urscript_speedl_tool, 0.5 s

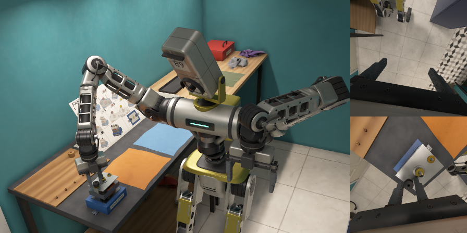R -368 842 1057, 0 100 0, 90 0 44, 29. L 172 635 763, 0 100 0, 89 0 -46, 110. Base. Camera 970, -3 47 88, 100 7 0

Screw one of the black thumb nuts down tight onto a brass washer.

speedl(in_tool([0.000, 0.000, 0.000, 0.00, 0.00, -0.29]), a=5) # right
rq_move(188) # right
speedl(in_tool([0.000, 0.000, 0.000, 0.00, 0.00, 0.00]), a=5) # left
rq_move(0) # left
set_base([0.000, 0.000, 0.000])
